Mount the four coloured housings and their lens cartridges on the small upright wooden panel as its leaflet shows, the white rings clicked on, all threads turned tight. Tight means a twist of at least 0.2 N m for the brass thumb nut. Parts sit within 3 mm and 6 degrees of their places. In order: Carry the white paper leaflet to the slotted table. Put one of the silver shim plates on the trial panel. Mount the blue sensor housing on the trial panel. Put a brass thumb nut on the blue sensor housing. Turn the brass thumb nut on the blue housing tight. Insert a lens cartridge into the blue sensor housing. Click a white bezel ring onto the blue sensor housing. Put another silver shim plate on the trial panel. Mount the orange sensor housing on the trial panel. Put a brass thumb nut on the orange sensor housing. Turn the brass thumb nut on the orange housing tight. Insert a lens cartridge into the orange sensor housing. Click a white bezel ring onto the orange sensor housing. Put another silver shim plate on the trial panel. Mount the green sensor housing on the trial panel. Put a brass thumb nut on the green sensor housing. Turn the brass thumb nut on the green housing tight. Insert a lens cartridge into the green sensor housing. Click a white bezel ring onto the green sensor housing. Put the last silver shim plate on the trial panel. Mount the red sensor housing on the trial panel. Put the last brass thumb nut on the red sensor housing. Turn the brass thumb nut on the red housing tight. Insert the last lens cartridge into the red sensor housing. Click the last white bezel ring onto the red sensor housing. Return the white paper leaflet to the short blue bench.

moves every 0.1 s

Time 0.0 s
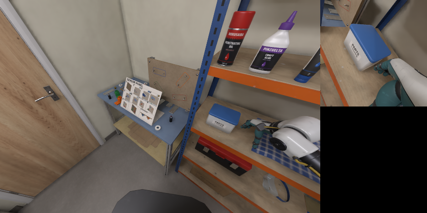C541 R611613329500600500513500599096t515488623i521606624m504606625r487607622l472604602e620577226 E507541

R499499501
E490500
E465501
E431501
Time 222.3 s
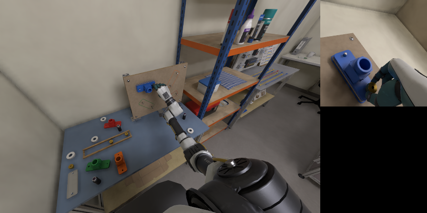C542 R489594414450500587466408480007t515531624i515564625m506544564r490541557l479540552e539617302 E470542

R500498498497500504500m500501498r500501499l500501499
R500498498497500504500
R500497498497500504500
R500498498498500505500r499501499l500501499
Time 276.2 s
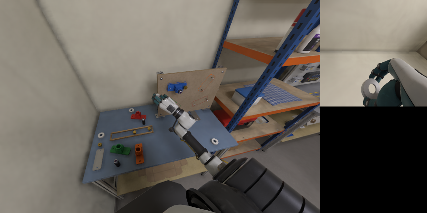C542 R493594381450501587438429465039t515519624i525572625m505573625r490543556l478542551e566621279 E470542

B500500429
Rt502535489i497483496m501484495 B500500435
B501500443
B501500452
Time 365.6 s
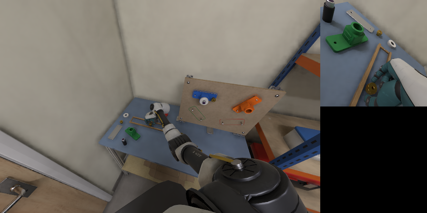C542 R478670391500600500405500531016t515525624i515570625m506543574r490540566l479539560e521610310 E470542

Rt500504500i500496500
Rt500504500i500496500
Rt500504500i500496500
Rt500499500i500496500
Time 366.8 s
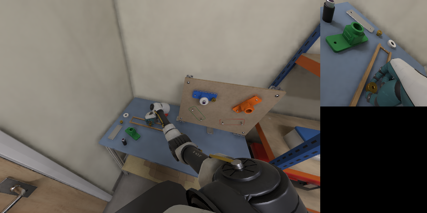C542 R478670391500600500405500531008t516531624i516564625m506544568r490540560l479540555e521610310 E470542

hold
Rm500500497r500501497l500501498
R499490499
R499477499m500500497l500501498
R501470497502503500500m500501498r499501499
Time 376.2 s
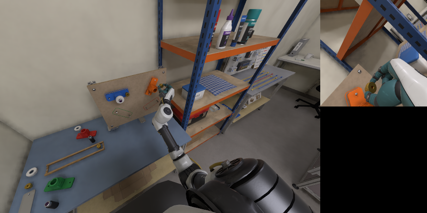C542 R501584399450500587586486549008t518531624i518564625m506545563r490542556l478542551e532627283 E470542

R501497498
hold
hold
R499499498
hold
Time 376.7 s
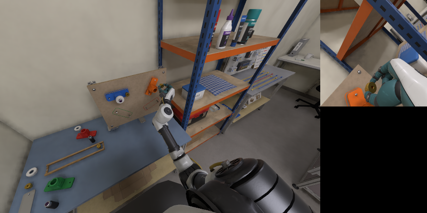C542 R501584399450501587586485549008t518531624i518564625m506545563r490542556l478542551e532627283 E470542

R496499503
R492499511
R488499518501501500500
R486500521
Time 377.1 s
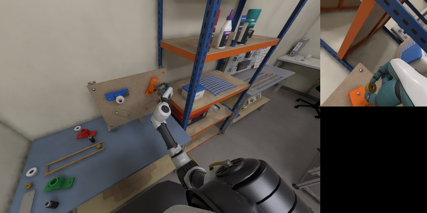C542 R498585404451500587586485548008t518531624i518564625m506545563r490542556l478542551e530626286 E470542

R486500521
R486499521
R489499516500500501500
hold
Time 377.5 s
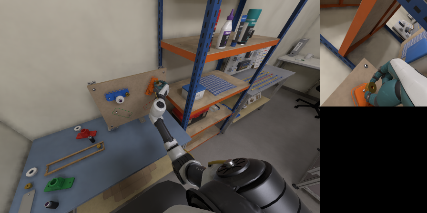C542 R493585411451499587587486548008t518531624i518564625m506545563r490542556l478542551e525623292 E470542

hold
R500497498
hold
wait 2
R499498499
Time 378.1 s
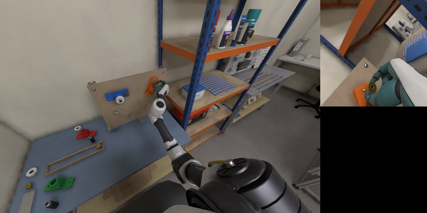C542 R493585412451499587587486548008t518531624i518564625m506545563r490542556l478542551e525622293 E470542

R498498501500499499500
R498498502
R498498502
R498498502
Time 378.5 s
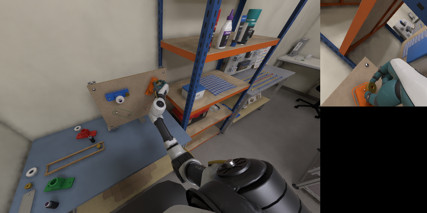C542 R493585413451500587586485549008t518531624i518564625m506545563r490542556l478542551e525622294 E470542

R498498501
R498498500
R499498500
R499497500
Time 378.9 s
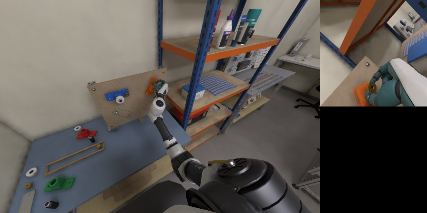C542 R492585414451500587586485549008t518531624i518564625m506545563r490542556l478542551e524621295 E470542

R499497499
R499498498
hold
R499499499
hold
R500499499
R500499500
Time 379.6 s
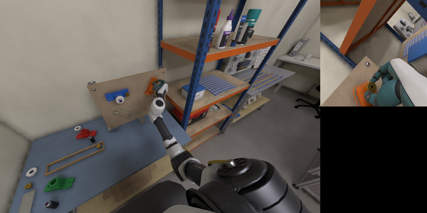C542 R492585414451500587586485549009t518531624i518564625m506545563r490542556l478542551e524621295 E470542

hold
R500498499
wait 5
R499498500
R499498501498500503500
R500498501491501516500
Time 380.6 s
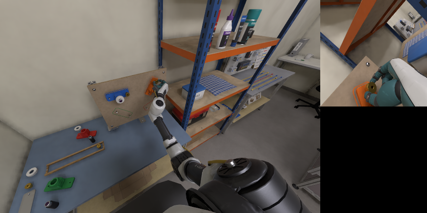C542 R492585414451500587586486549009t518530624i518563625m506545563r490542556l478542551e524621295 E470542

R500498501482501531500
R499498500477500541500t501524491i501480492
R498498500477500540500
R498499500484500527500
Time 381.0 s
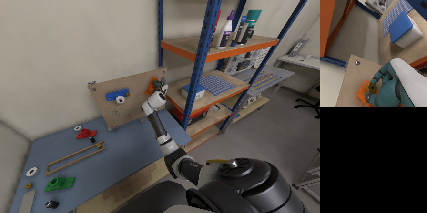C542 R493585415451499587580538546009t516529624i515562624m506545563r490542556l478542551e516618298 E470542

hold
R500499498
R501499496499500500500
hold
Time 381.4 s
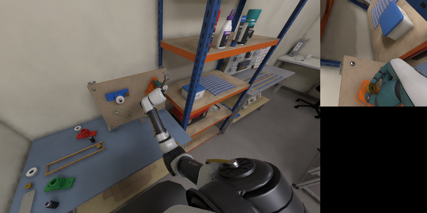C542 R492585414451500587576550543009t516529624i515562624m506545563r490542556l478542551e515617299 E470542

hold
hold
R501499496
hold
R501499496
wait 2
Rt501513496i502490497
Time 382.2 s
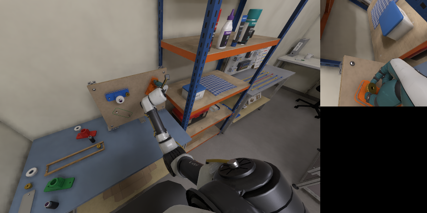C542 R493585413451500587576550543009t517529624i515563625m506545563r490542556l478542551e515618298 E470542

R501498496t499500500i500499500
Rt500498500i500502500
Rt500497500i500503500
R500498497
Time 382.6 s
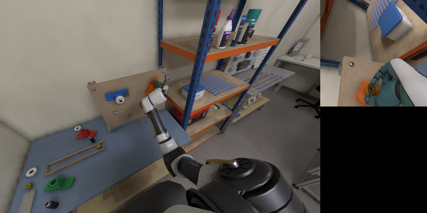C542 R493585413451500587576550542014t516526624i515566625m506545563r490542556l478542551e515618298 E470542

Ri500501500
Rt500498500m500499502r500499502l500499501
Rt499499500i499501500m500499506r500499504l500498503
Ri500502500r500499503l501498506
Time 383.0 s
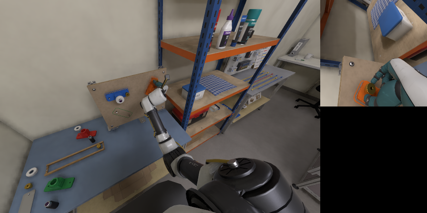C542 R493585413451500587576550542015t516525624i515566625m506544566r490541558l478541552e515618298 E470542

R499497498m500498505r500499506l500499504
Rm500500505l500500502
Rm500501505r500499505l500500502
R499498499r500500502
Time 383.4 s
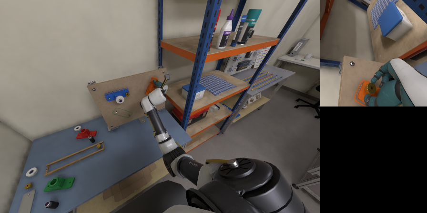C542 R493585413451500587576550542016t516525624i515568625m507543573r490540565l478540557e515618298 E470542

Ri499500500r500500502
Rl501500501
Rt500505500i500497501l501499502
Rt499505500
Rt499505500i500495500
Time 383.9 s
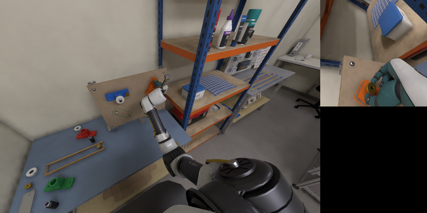C542 R492585413451500587576550542012t515528624i515567626m507544574r490540566l479539560e515618298 E470542

Rt499502500i500493500
Ri500497499
Rt500506498i501493498m500500499r500500498l500500498
Rm500500497r500500497
Rt501508498i501493498r500500497l501500497
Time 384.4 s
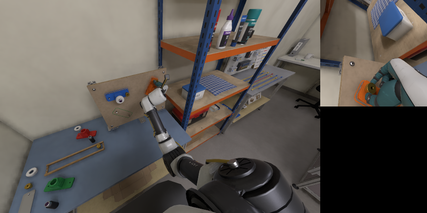C542 R492585413451500587576550542010t515529624i515564626m507544573r490540565l479539558e515618298 E470542

Rm500500497r500500497
Rt500506499m500500497r500500497l501501497
Rm500500497r500500497
hold
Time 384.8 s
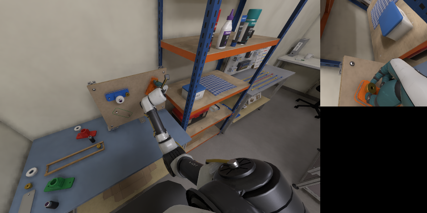C542 R492585413451500587576550542010t515529624i515564625m507544569r490540561l479540555e515618298 E470542

Rt500507499m500500497r500501498l500501499
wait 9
R500499498
hold
hold
R500498498
hold
hold
Rt500502499i500498499m500500501r500500501l500500501
Rt500496500i500504500m500500502r500500502l500500502
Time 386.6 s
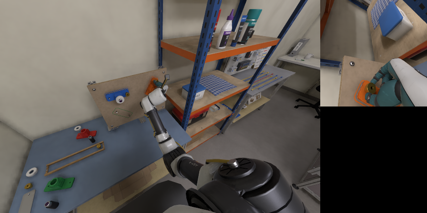C542 R493585413451500587576550543010t515529625i515564625m507544566r490541560l479541554e515618298 E470542

Rt499496500i502505500m500500503r500500503
Rt493498500i507503500m500500503l501500502
Rt488502500i512498500m500500503r500499502l501499502
Rt485506500i513494500r500499502
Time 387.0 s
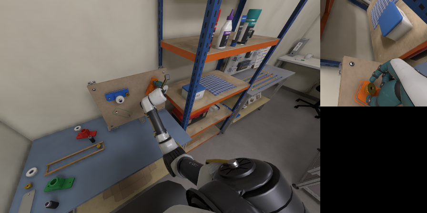C542 R493585413451500587576550542015t508526625i522568625m507544570r491541563l479540557e515618298 E470542

Rt490508500i509492500m500500502l500500502
Rt497508500i502493500r500500501
Rt505509500i497492499r500500501
Rt507508499i495492498m500500501
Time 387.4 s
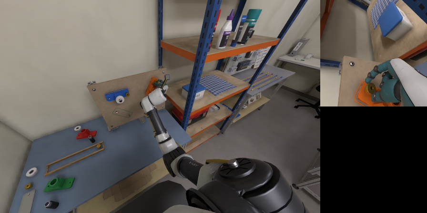C542 R493585413451500587576550542002t500535625i530559625m507544572r491540565l479540559e515618298 E470542

Rt507504500i496495499r500500501
Ri496496499
Rt507503500i495496499l500500501
Rt508503499i495496498
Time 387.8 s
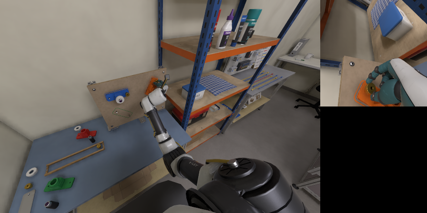C542 R493585413451500587576550542003t502534625i527560626m507544573r491540565l479540559e515618298 E470542

Rt509503499i494496498
Rt510503499i494496498m500500501r500500501
Rt510505499i494496498
Rt509506498i495495498
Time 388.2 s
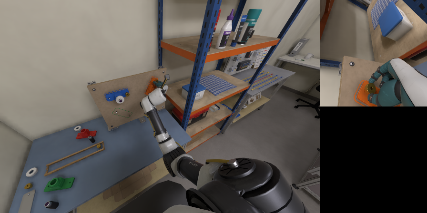C542 R493585413451500587576550542009t509530625i519563626m507544573r491540566l479540560e515618298 E470542

Rt508507498
Rt504499500i498501500
Rt502496500i499504500
Rt501496500i500505500
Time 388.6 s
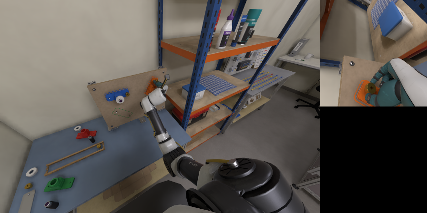C542 R493585413451500587576550542012t514528625i515566626m507544573r491540566l479540560e515618298 E470542

Rt496497500i504503500
Rt490501500i510499500
Rt486505500i513495500
Rt488507500i512493500
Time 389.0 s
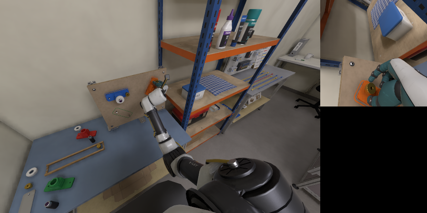C542 R493585413451500587576550542014t505527625i525567626m507544573r491540566l479540560e515618298 E470542

Rt495508499i505493499
Rt502509500i499492499
Rt506509499i495491498
Rt507505500i495494499
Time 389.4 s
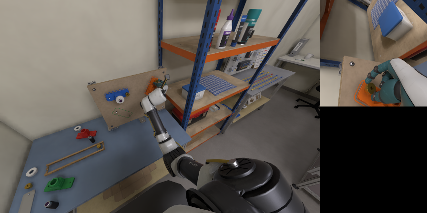C542 R493585413451500587576550542001t500535625i530559625m507544573r491540566l479540560e515618298 E470542

hold
Rt507503500i496496499
Rt508503499i495496498
Rt509503499i494497498
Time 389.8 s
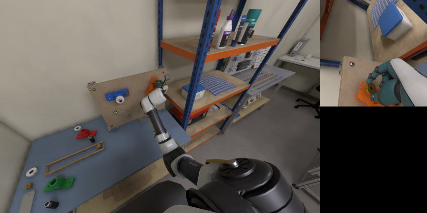C542 R493585413451500587576550542004t503533625i526560626m507544573r491540566l479540560e515618298 E470542

Rt510503499i494496498
Rt510504499i494496498
Rt509506498i494495498
Rt508507498
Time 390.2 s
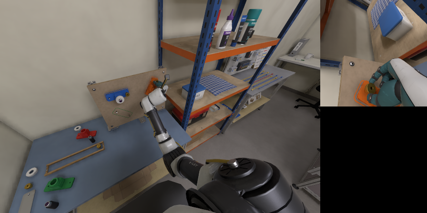C542 R493585413451500587576550542009t511530625i518564626m507544573r491540566l479540560e515618298 E470542

Rt504500500i497500500
Rt503497500i499503500
Rt501496500i499505500
Rt498497500i502503500
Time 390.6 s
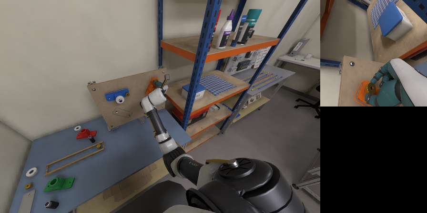C542 R493585413451500587576550542014t515527625i515567626m507544573r491540566l479540560e515618298 E470542

Rt492499500i508501500
Rt487503500i513496500
Rt486507500i513493500
Rt492508500i508493500
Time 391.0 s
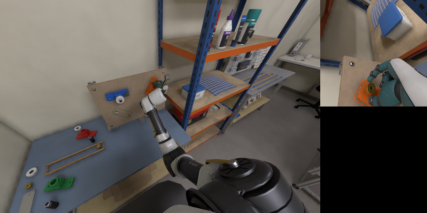C542 R493585413451500587576550542011t502528625i528565626m507544573r491540566l479540560e515618298 E470542

Rt500508500i501493499
Rt505509499i496492498
Rt507508499i495492498
Rt506504500i496495499
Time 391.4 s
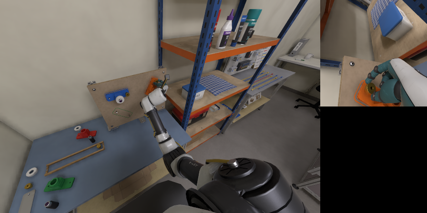C542 R493585413451500587576550542001t501535625i529558625m507544573r491540566l479540560e515618298 E470542

Rt507503500i496496499
Rt507503500i495496499
Rt509503499i495497498
Rt510503499i494497498
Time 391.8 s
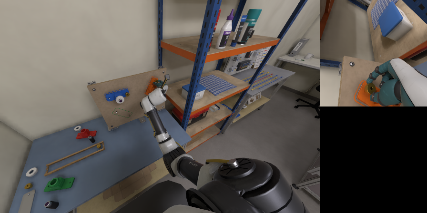C542 R493585413451500587576550542004t503533625i525561626m507544573r491540566l479540560e515618298 E470542

Rt511504499i494496498
Rt510505499i494495498
Rt509506498i495494498
hold
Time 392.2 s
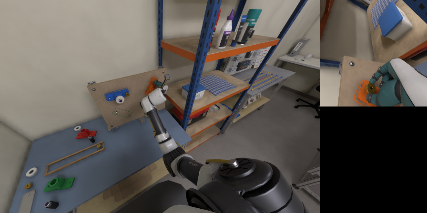C542 R493585413451500587576550542009t512529625i517564626m507544573r491540566l479540560e515618298 E470542

Rt503499500i498502500
Rt501496500i499505500
Rt500496500i500505500
Rt495498500i505502500
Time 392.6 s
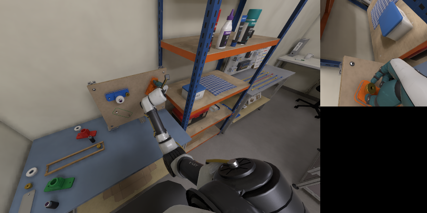C542 R493585413451500587576550542014t514527625i515567626m507544573r491540566l479540560e515618298 E470542

Rt489502500i511498500
Rt486506500i514494500
Rt489508500i510492500
Rt496508499i503493499
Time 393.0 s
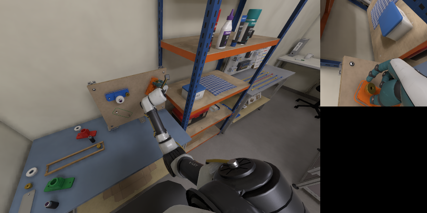C542 R493585413451500587576550542009t500530625i530563626m507544573r491540566l479540560e515618298 E470542

Rt503509500i497492499
Rt506508499i495492498
Rt507504500i496495499
hold
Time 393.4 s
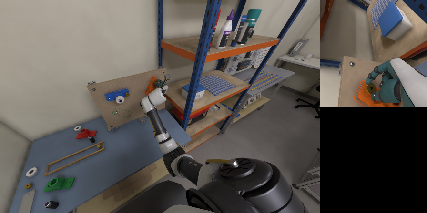C542 R493585413451500587576550542001t501535625i528559626m507544573r491540566l479540560e515618298 E470542

Rt507503500i496496499
Rt508503499i495496498
Rt509503499i494497498
Rt510503499i494496498
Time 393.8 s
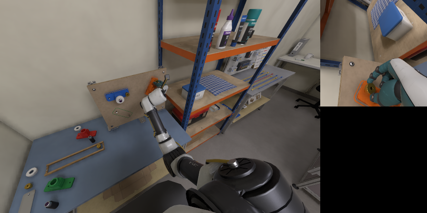C542 R493585413451500587576550542005t504532625i524561626m507544573r491540566l479540560e515618298 E470542

Rt510504499i494496498
Rt510505499i495495498
Rt509506498i496494498
Rt505499500i498501500
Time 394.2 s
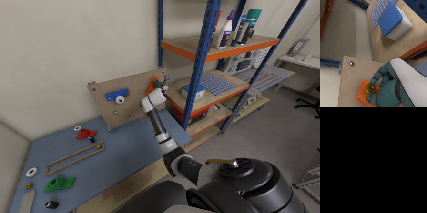C542 R493585413451500587576550542010t512529625i516564626m507544573r491540566l479540560e515618298 E470542

Rt503497500i499503500
Rt501496500i500505500
Rt497497500i503503500
Rt491500500i509500500
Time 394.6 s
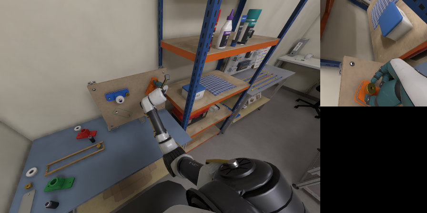C542 R493585413451500587576550542016t514525625i516568626m507544573r491540566l479540560e515618298 E470542

Rt486504500i513495500
Rt486507500i512493500
Rt493508500i506493500
Rt501509499i500493499
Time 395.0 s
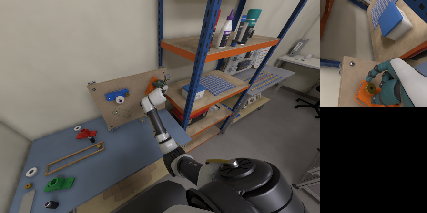C542 R493585413451500587576550542007t498531625i531562626m507544573r491540566l479540560e515618298 E470542

Rt506509499i495492498
Rt506507499i495492498
Rt506504500i496495499
Rt507503500
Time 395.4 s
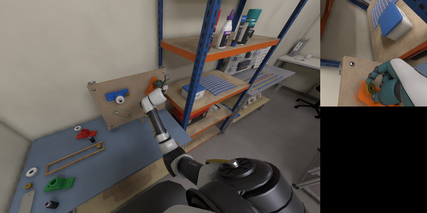C542 R493585413451500587576550542001t501535625i527559626m507544573r491540566l479540560e515618298 E470542

Rt508503500i496496498
Rt509502499i494497498
Rt510503499i493497498
Rt511504499i494496498
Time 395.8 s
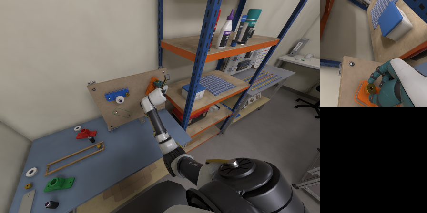C542 R493585413451500587576550542007t507531625i521563626m507544573r491540566l479540560e515618298 E470542

Rt510505499i495495498
Rt509506498i496494498
Rt507507498
Rt503498500i498502500
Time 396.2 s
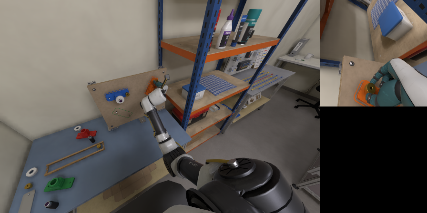C542 R493585413451500587576550542010t513529625i516564625m507544573r491540566l479540560e515618298 E470542

Rt502495500i499505500
Rt499496500i501504500
Rt493498500i506502500
R499499499t488503500i512497500
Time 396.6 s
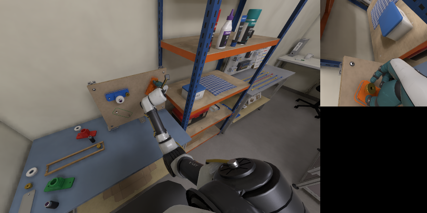C542 R493585413451500587576550542016t510525625i520568626m507544573r491540566l479540560e515618298 E470542

Rt486507500i513494500
Rt491508500i509493500
Rt498508499i503493499
Rt504509500i497492499
